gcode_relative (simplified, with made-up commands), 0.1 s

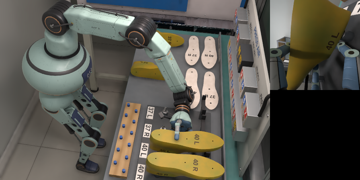R 547 -391 92, 0 -100 -7, 23 7 -97, 94, tips 0 -64 146, 49 33 148, -35 23 146. Base. Camera 484 -1076 1137, -11 67 -74, 99 17 0

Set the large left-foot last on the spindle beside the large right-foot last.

G91 G1 X-0.1 Y-0.5 Z-2.0 A0.0 B0.0 C0.0 S78.4
